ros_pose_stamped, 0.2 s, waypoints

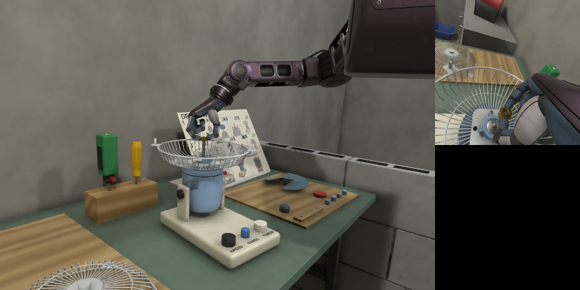R 446 -188 226, -16 19 -97, 77 63 0, 7, tips 14 23 91, 16 48 92, 5 37 54, -8 35 49, -18 35 44. Base. Camera 92 446 363, 43 -88 -20, -89 -45 4
pose: {position: {x: 0.4456, y: -0.1882, z: 0.2263}, orientation: {x: -0.425, y: -0.897, z: -0.052, w: 0.112}}
gripper: {position: 0.0070}
thumb: {thumb_x: 0.0144, thumb_y: 0.0231, thumb_z: 0.0907}
index: {index_x: 0.0156, index_y: 0.0480, index_z: 0.0924}
middle: {middle_x: 0.0050, middle_y: 0.0375, middle_z: 0.0537}
ring: {ring_x: -0.0081, ring_y: 0.0349, ring_z: 0.0486}
little: {little_x: -0.0178, little_y: 0.0348, little_z: 0.0440}
base: {forward: 0.0000, left: 0.0000, turn_left: 0.000}

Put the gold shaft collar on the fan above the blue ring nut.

pose: {position: {x: 0.4450, y: -0.1884, z: 0.2199}, orientation: {x: -0.425, y: -0.897, z: -0.052, w: 0.112}}
gripper: {position: 0.0000}
thumb: {thumb_x: 0.0142, thumb_y: 0.0253, thumb_z: 0.0888}
index: {index_x: 0.0166, index_y: 0.0418, index_z: 0.0891}
middle: {middle_x: 0.0050, middle_y: 0.0375, middle_z: 0.0536}
ring: {ring_x: -0.0082, ring_y: 0.0350, ring_z: 0.0485}
little: {little_x: -0.0169, little_y: 0.0340, little_z: 0.0447}
base: {forward: 0.0000, left: 0.0001, turn_left: 0.000}
